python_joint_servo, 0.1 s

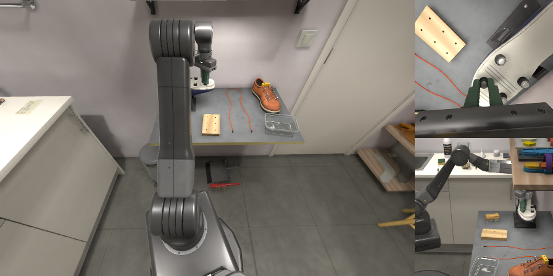R joints 22 49 44 0 86 -139, 642 -303 171, 0 0 -100, 89 45 0, 15. Torso joints 409. Camera -94 -30 608, 61 -24 -75, -36 -93 0
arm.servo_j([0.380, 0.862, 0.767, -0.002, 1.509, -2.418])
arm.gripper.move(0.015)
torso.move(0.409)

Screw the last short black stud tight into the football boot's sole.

arm.servo_j([0.381, 0.862, 0.768, -0.002, 1.512, -1.942])
arm.gripper.move(0.000)
